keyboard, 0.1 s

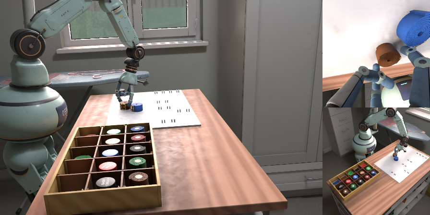R -212 436 1519, -30 94 -19, -42 -31 -85, 56, tips 0 28 103, 60 35 147, -8 5 147. Base. Camera 475, -1 30 95, 100 4 0

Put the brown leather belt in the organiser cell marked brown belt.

> x6
